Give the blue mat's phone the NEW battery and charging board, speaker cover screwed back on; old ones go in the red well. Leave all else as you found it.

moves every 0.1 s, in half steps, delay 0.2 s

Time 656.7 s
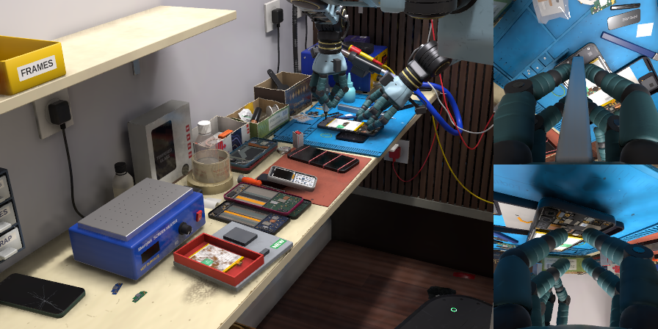C526 R570656634429570506492500400014t519485631i519515631m481515631r481486631e674600668 L547648650498600501596502526007t519514631i519491631m481495630r481505630e530561583

L478512511498650501500
L481512514498648501500
Ri500502501 L487512517499648503500
L491512520499646503500
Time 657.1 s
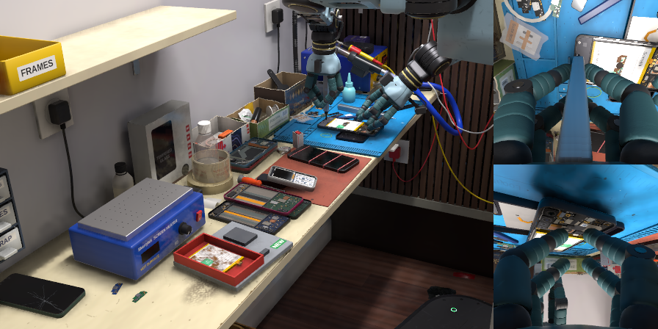C526 R570656634429570506492500400014t519485631i519515631m481515631r481486631e674600668 L543648651499600502583502445007t519514631i519491631m481495630r481505630e529563582

L495512519499626503500
Ri500502502 L498510515499600503500
L498506508501562502500
L499500503501528502500
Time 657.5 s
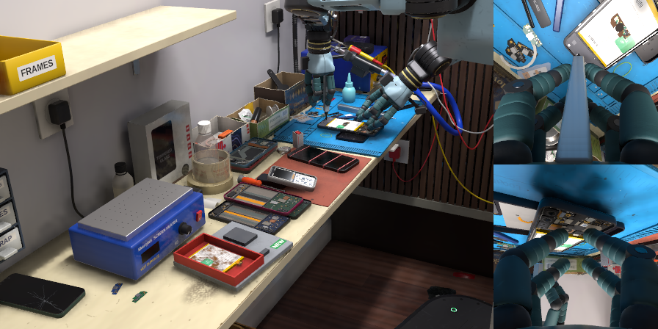C526 R570656634429570506492500400014t519485631i519515630m481515631r481486631e674600668 L542648654500600502518502402007t519514631i519491631m481495630r481505630e530565583

L498496497500488500500e497486499
L499494491500452500500
L501494486500412500500
L505494481500380500500
